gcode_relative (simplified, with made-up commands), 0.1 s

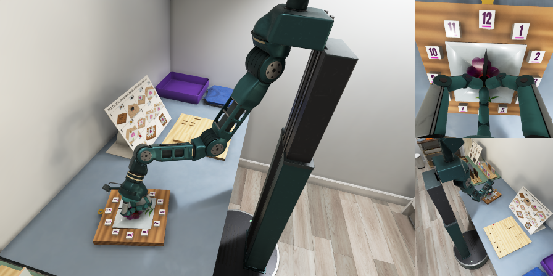R 445 307 43, 1 2 -100, -24 -97 -2, 8, tips 0 -11 136, 11 6 136, -10 6 135. Base. Camera 118 841 857, 12 -79 -60, -97 -21 9

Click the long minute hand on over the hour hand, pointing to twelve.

G91 G1 X0.0 Y0.0 Z3.3 A0.0 B0.0 C0.0 S0.0
